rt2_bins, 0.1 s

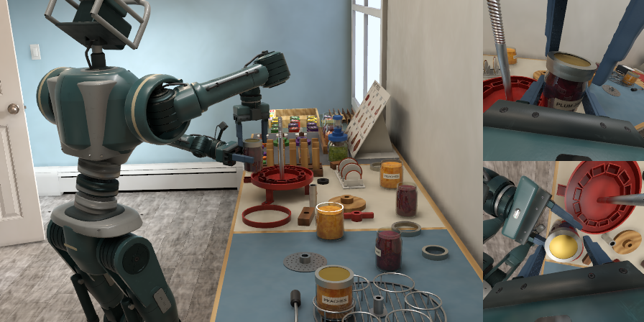R 495 -138 225, -1 1 -100, 88 -47 -2, 74. L 497 -145 171, 25 -96 -9, -97 -25 0, 65. Base. Camera -911 -1342 699, 72 64 -28, 65 -75 -5

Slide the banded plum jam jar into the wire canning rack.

0 129 128 129 129 127 171 84 128 128 128 128 128 128 126 128 128 128
